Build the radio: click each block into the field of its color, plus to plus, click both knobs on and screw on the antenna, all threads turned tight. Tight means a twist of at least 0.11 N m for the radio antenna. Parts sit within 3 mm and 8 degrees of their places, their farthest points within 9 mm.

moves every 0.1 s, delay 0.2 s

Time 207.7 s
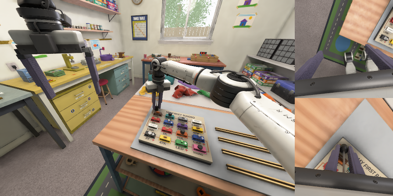C532 R513598373500600500600500505024e559536314 L440544320500600500597500524128e410490252

R500500500500557500500
R500500500500557500500
R500500500500556500500
R500500500500556500500
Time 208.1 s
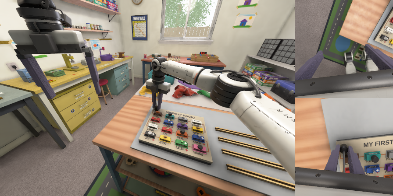C532 R513598373500600500569500428024e559536314 L440544320500600500597500524128e410490252

R500500500500556500500
R500500500500556500500
R500500500500552500500e500496499
R500500500500538500500
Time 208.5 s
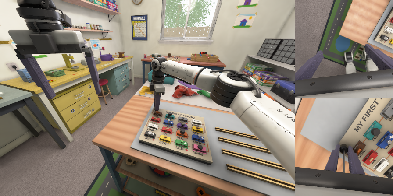C532 R513598373500600500491500400024e559535314 L440544320500600500597500524128e410490252

R500500500500523500500
R500500500500511500500
hold
hold
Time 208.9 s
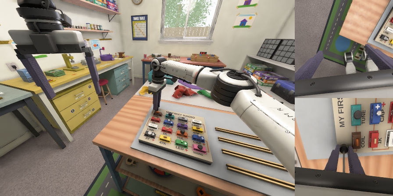C532 R513598373500600500444500417024e559534314 L440544320500600500597500524128e410490252

R500500500500500500510
R500500500500500500505
hold
hold
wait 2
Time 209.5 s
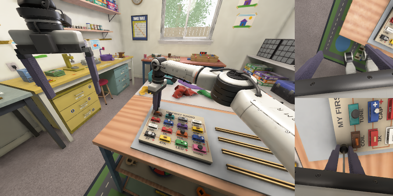C532 R513598373500600500443500418033e559534314 L440544320500600500597500524128e410490252

R500500500500499500500
R500500500500493500500
R500500500500484500500
R500500500500468500500
